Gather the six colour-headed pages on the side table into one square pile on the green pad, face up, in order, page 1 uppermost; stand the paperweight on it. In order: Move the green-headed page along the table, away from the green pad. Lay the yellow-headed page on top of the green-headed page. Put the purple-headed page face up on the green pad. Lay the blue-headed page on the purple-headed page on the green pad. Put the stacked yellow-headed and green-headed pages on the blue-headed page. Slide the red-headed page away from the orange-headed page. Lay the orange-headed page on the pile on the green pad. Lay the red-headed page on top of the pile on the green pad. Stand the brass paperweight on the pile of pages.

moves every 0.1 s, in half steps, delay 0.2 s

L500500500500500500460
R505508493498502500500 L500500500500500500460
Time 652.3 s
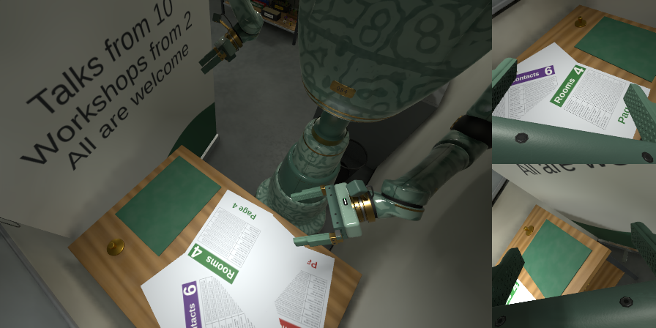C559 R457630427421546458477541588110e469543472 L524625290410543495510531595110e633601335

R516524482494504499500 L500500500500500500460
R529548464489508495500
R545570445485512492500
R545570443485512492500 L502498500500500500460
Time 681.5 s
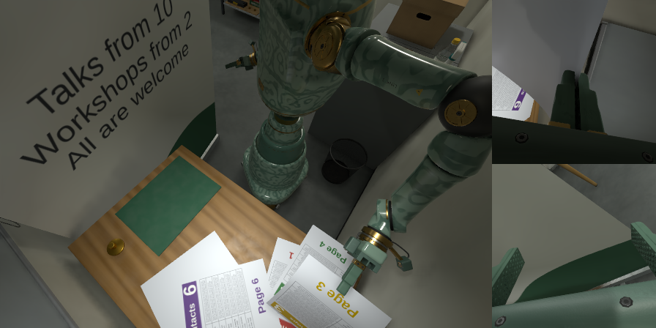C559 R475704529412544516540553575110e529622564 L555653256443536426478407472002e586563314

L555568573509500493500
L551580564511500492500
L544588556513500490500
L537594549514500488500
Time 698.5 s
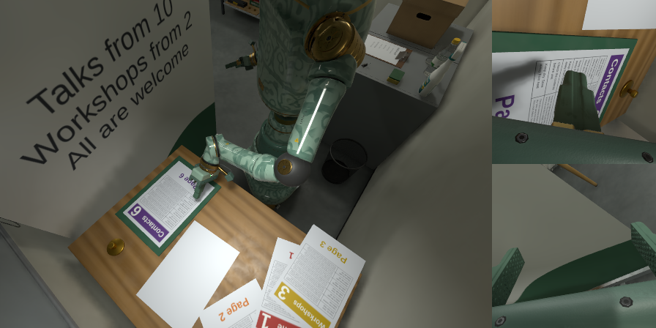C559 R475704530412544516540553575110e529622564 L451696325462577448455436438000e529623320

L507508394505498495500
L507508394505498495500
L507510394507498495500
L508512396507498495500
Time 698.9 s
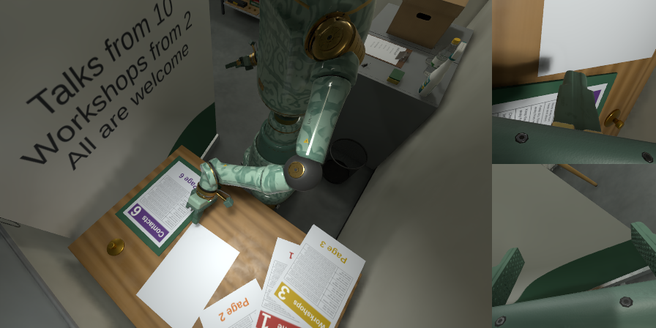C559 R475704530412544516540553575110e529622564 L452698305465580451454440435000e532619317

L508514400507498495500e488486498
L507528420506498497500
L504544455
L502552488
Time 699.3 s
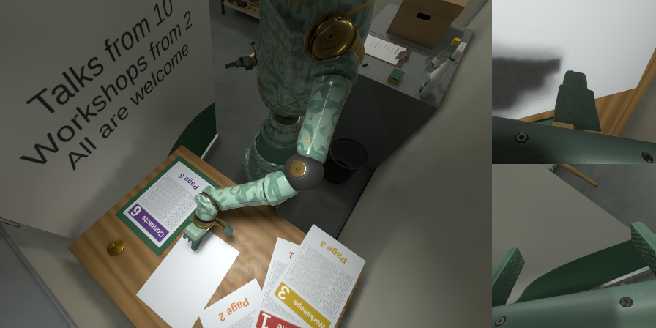C559 R475704530412544516540553575110e529622564 L454701284469584455453445431000e532616315

L500542502500500498500
L501524504
L502510502
L502508502
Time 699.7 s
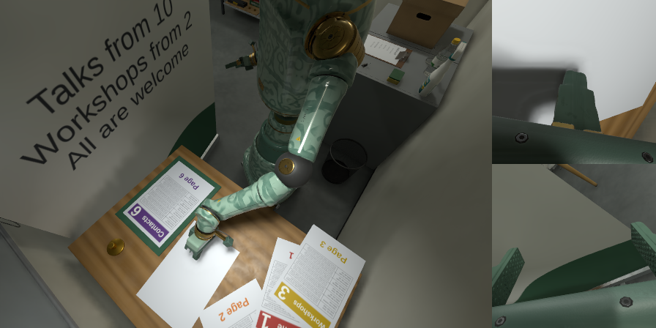C559 R475704530412544516540553575110e529622564 L454710280470584455453446430000e527620319

hold
hold
L521506521500502500500
L540506541500506500500
L554506555502508498500
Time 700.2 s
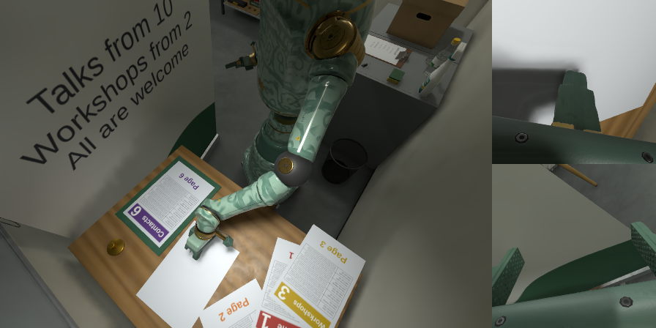C559 R475704530412544516540553575110e529622564 L455710281469584455453445431000e528620319

L561506560502508498500
L563506564502508498500
L563506564502508500500
L563504564502508500500
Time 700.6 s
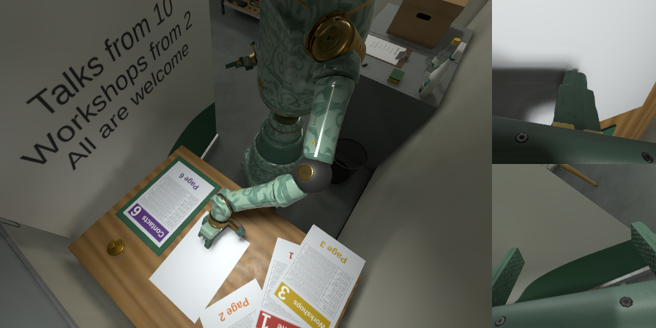C559 R475704530412544516540553575110e529622564 L466710293467584457449445433000e540618314

L563504564502508498500
L561504564500508498500e535490491
L561504564500508500500
L563504564502508500500
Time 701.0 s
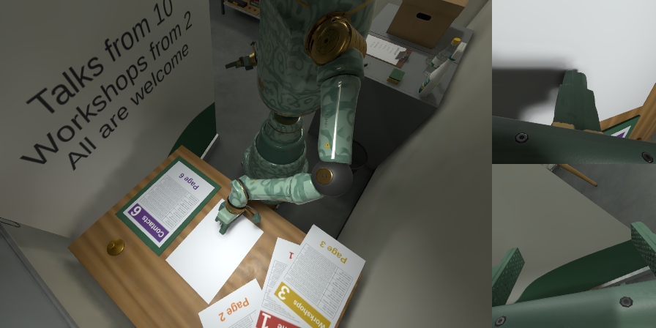C559 R475704530412544516540553575110e529622564 L479710305465584459445445436000e550616312

L563504564502508498500
L563504564502508498500
L561504564502508500500
L556504557502508500500
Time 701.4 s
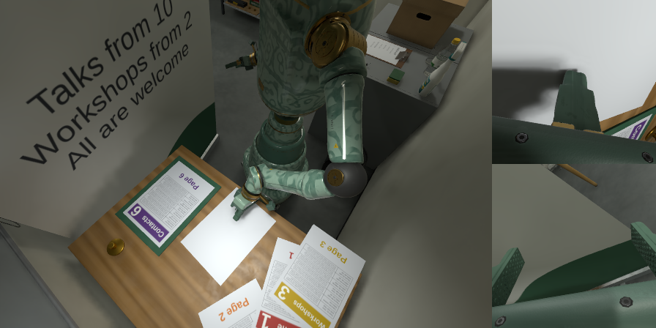C559 R475704530412544516540553575110e529622564 L491710318462584461442446440000e557615311

L547500548500506500500
L533480532498504502500
L523460521493502507500
L536464525480500519500
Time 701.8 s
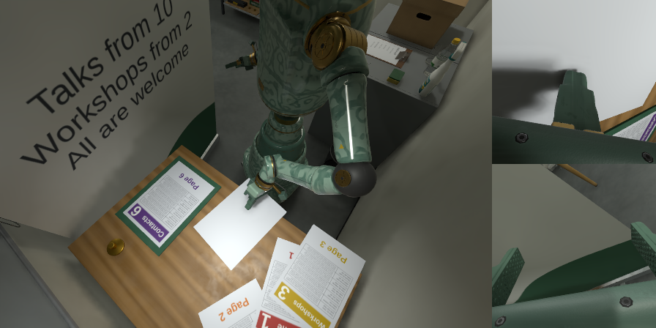C559 R475704530412544516540553575110e529622564 L500710327461584462439446442000e560615311

L556484537470498530500e523540523
L567496547465498539500
L569500549461498542500
L570508551461498542500
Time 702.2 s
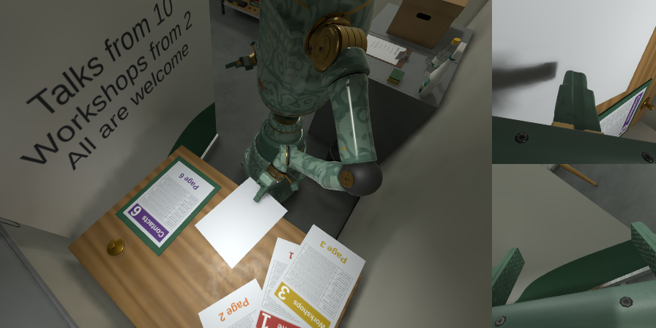C559 R475704530412544516540553575110e529622564 L511705333447567448452426454000e567620315

L566516551463498539540
L551526545468500535540
L535532535475500526532
L519522520486500514500
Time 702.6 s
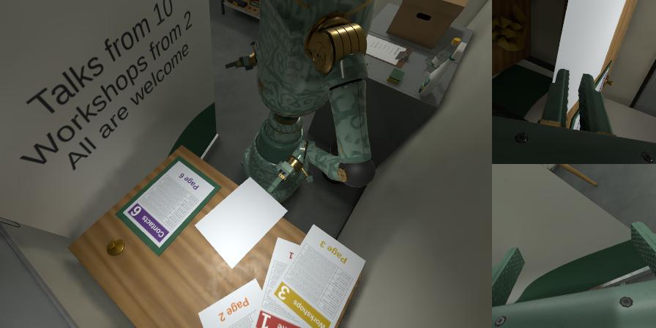C559 R475704530412544516540553575110e529622564 L523708343433535434475406475040e575637331

hold
hold
hold
L481500480
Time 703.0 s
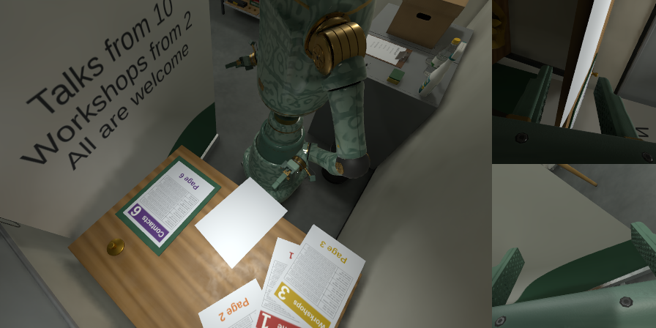C559 R475704530412544516540553575110e529622564 L526711345431526432482403481044e577642337

L463500463e470490476
L453498454
L458498457
L474498475
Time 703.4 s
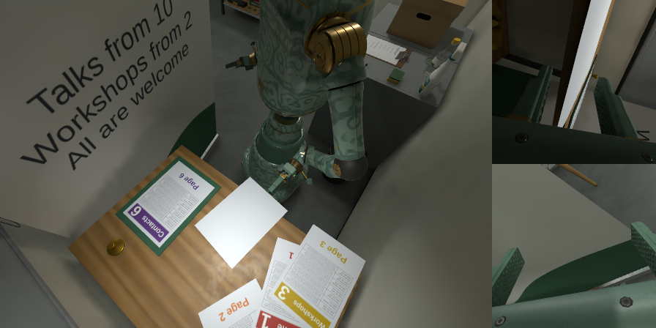C559 R475704530412544516540553575110e529622564 L520711339431526432482404481044e572640333

hold
hold
L500500500500500500460
L500500500500500500460
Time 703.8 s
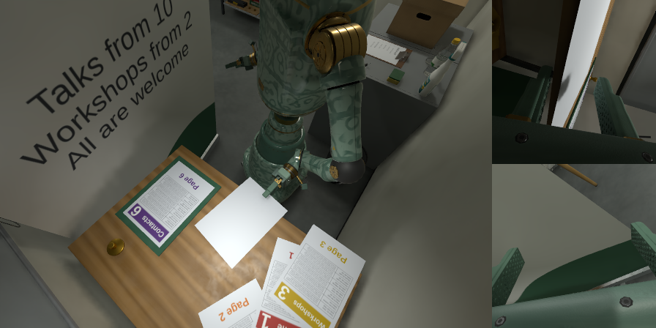C559 R475704530412544516540553575110e529622564 L516711336432527432481404481044e571639332

L500500500500500500464
hold
hold
hold
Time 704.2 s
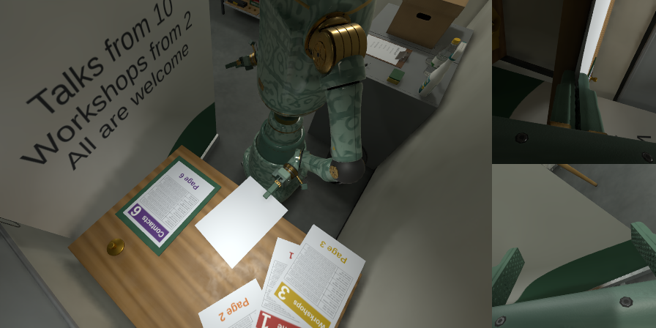C559 R475704530412544516540553575110e529622564 L516711336432527432481404481002e571639332

L495468495
L488434488
L483406482498500502500
L479394479e505440449
L474388475e501434449
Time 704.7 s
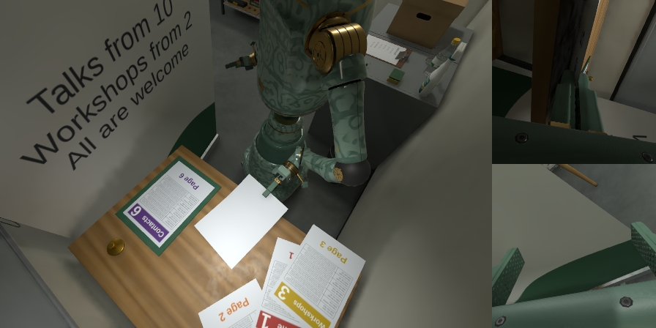C559 R475704530412544516540553575110e529622564 L514700334432527432481404481002e572633325

L470390470496500503500e499430452
L465394465e498428456
L458398457e494424458
L451406450
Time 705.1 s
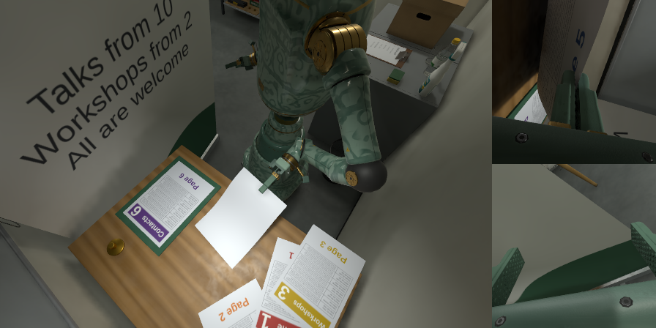C559 R475704530412544516540553575110e529622564 L510680329431526432482403482002e572622317

L444414445
L436422444498502498500
L430426445497504492500
L424430450494508485500
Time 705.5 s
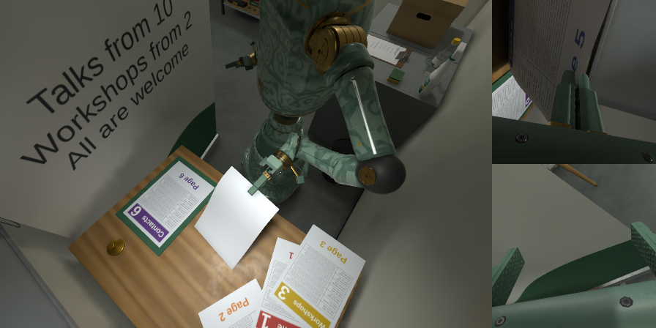C559 R475704530412544516540553575110e529622564 L499661319431525432482403483002e571606310

L420434459491510477500
L412440466490514469500
L407444473487518463500
L402452481483524454500
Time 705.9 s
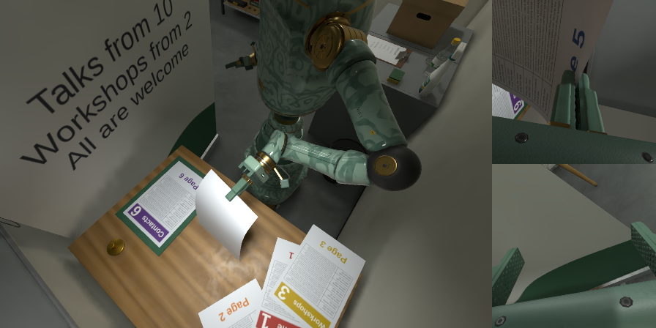C559 R475704530412544516540553575110e529622564 L480646308431532435466407490002e569593306

L398462492480528446500
L395472502473534439500
L396478508469540436500e408536503
L407484511463544435500
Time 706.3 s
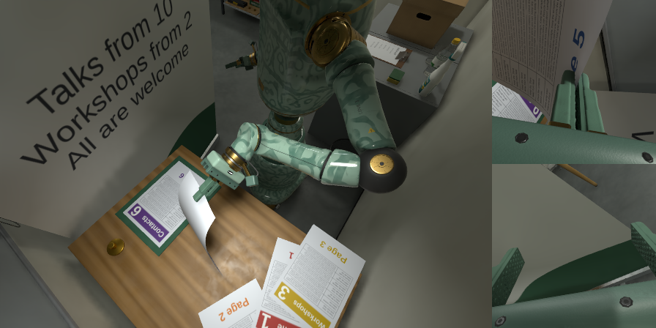C559 R475704530412544516540553575110e529622564 L462638306433546442439421507002e563595306

L417486512459546437500
L425492514456548442500
L431492516452550444500
L435496515450550446500
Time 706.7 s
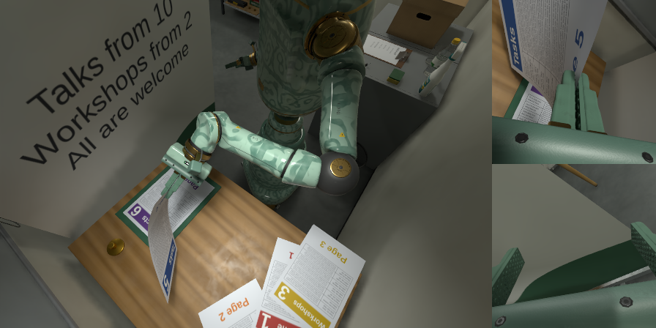C559 R475704530412544516540553575110e529622564 L441634308441561447421468552002e539602308

L438500517448550449500
L440504518447548451500
L444506520443548453500
L446508522441548456500
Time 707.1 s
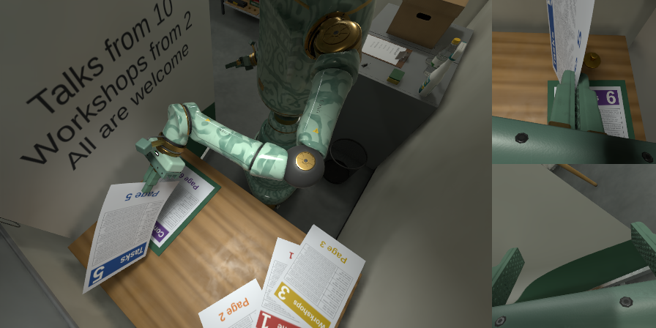C559 R475704530412544516540553575110e529622564 L429634311445563445438513577002e527602311

L449512523441546456500
L455514522437542456500
L460516520433538457500
L468520519432534459500
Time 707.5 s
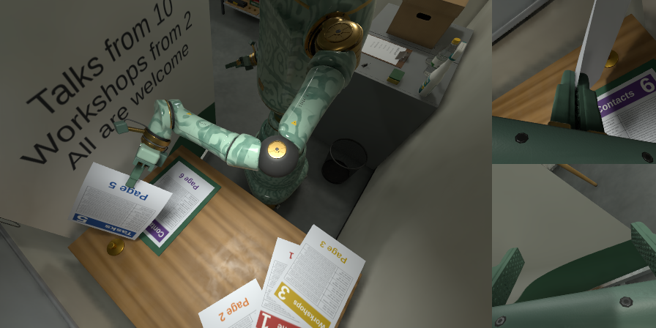C559 R475704530412544516540553575110e529622564 L417637316445555437482566573002e512602319

L474524520432530463500
L489546524446524471500e470514530
L505570534463516479500
L531574550482508486500
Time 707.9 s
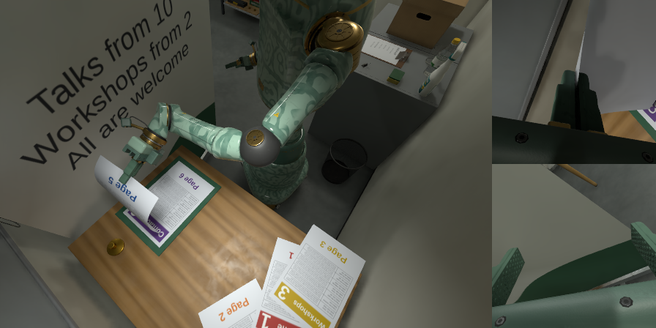C559 R475704530412544516540553575110e529622564 L411643320443538427515592536002e504604326

L552566569499504492500
L561562576507500495500
L559568575511500492500
L552580567511500490500
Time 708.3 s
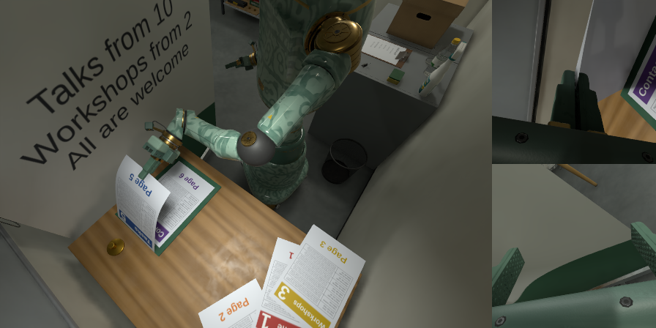C559 R475704530412544516540553575110e529622564 L420658333443538427523593530002e504613330

L547590560513498490500
L541598551515498490500
L536600543516500488500
L532596538516502488500
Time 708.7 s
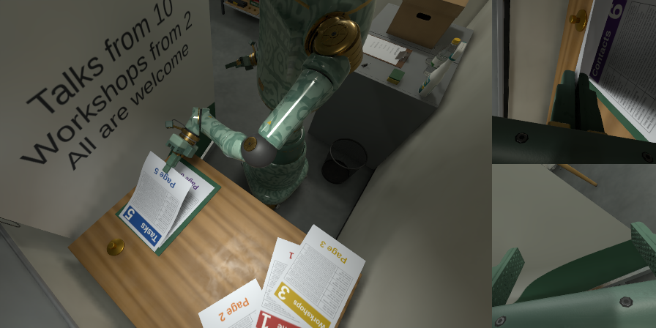C559 R475704530412544516540553575110e529622564 L430676346446548431529588538002e506623335

L527590533514500488500
L525582531513500490500
L524572529513500490500
L522560525509500493500
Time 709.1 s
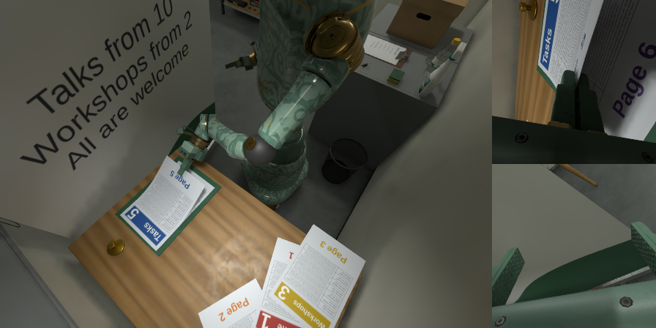C559 R475704530412544516540553575110e529622564 L435693352450557435535582545002e507628339

L517552522507502495500e497512519
L510530513
L503510506
hold
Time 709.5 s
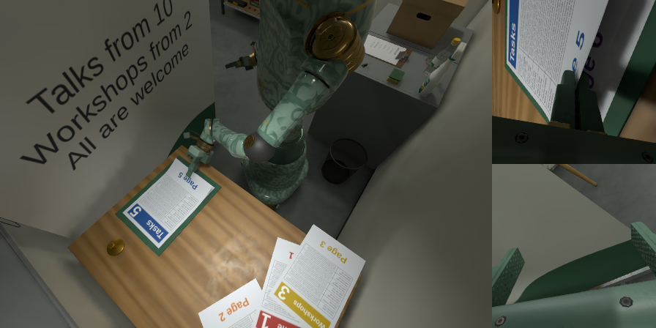C559 R475704530412544516540553575110e529622564 L439705357452563439539577550002e507633345

hold
L500498502500496498500
L499498504500494498500
hold
hold
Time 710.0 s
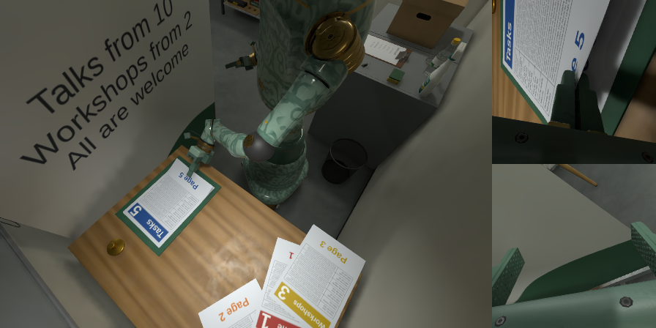C559 R475704530412544516540553575110e529622564 L439705358453564439539577551002e506633346

L502500500
hold
hold
hold
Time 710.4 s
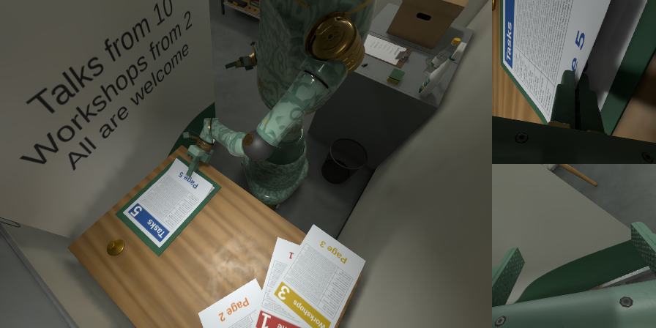C559 R475704530412544516540553575110e529622564 L439705358454564438538577551002e506633346

L500500500500500500511
hold
hold
hold
L508498511
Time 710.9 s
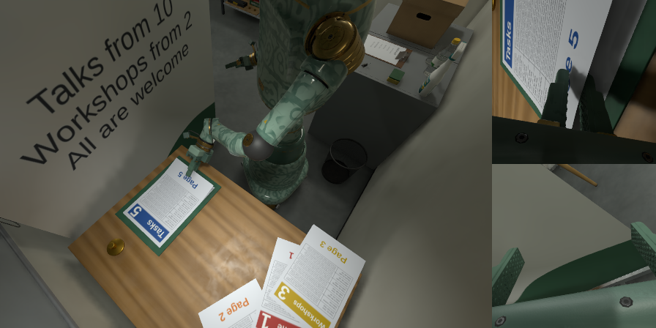C559 R475704530412544516540553575110e529622564 L439706358454564438538577551013e506633346

L522494529
L535484546502500500500
L539466551
L547450546502500500500
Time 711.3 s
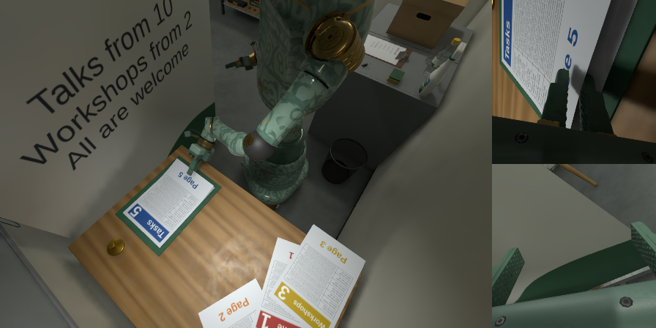C559 R475704530412544516540553575110e529622564 L442705362454564438539577551013e508635347

L557438534
L572448510498500500500
L586474478494500503500
L595498455491500505500
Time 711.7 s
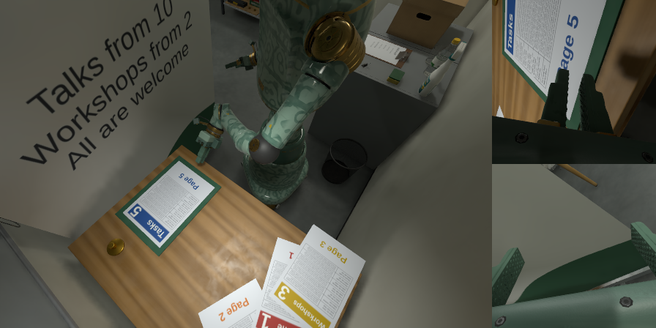C559 R475704530412544516540553575110e529622564 L453694371454565440539576552013e515638343

L597506446489500508500
L597508446489500508500
L596508446489498508500
L596508446489498508500e563488461
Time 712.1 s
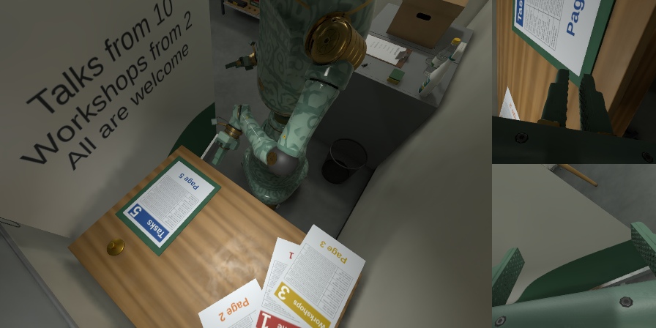C559 R475704529412544516540553575110e529622564 L472693362451560437536580548013e530638333

L596508448489500508500
L596508448489502508500
L596508448489500508500
L596508448491500507500
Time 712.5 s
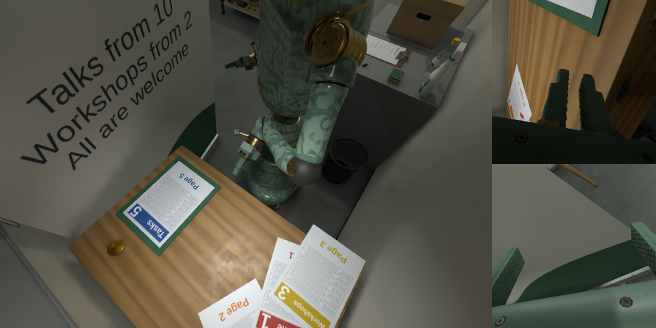C559 R475704530412544516540553575110e529622564 L489695353448553433532585542013e540636327

L596508448491500507500
L596510450491500505500
L596512452491500505500
L598512452491500505531
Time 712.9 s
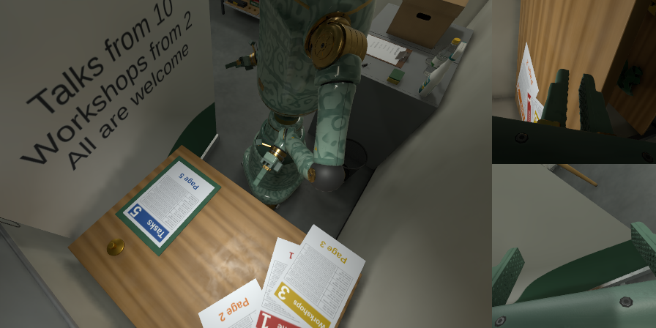C559 R475704530412544516540553575110e529622564 L512697340445545430527589536013e556631321

L598514452493500505500
L599514454493500505500
L597516456495500505500e537494503
L599516458495500505500e535498507
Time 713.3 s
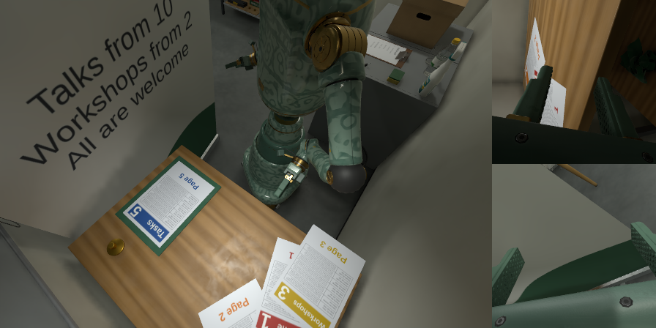C559 R475704530412544516540553575110e529622564 L532700331443538427524592530044e566627319

L599518458495498505500
L599518458494498503500
L597518456494500503500
L596518452494500503500
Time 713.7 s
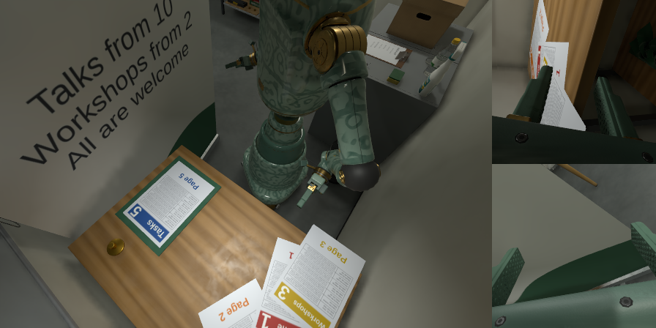C559 R475704530412544516540553575110e529622564 L550703323442534426520594527044e572627321

L594518449496498503500
L591520443496498503500
L584520436496498503500
L574520439496498503500
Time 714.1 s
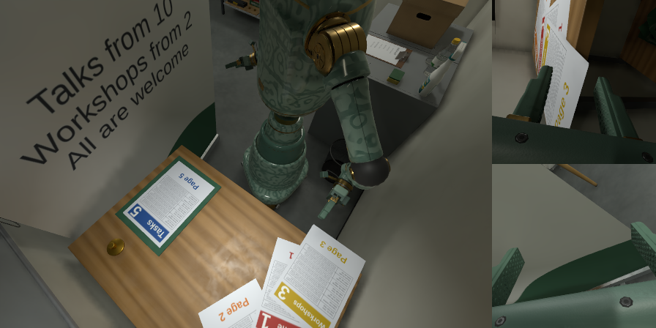C559 R475704530412544516540553575110e529622564 L570707313441529425518596523044e580629325

L561516447
L541512464498498500500
L518506483
hold
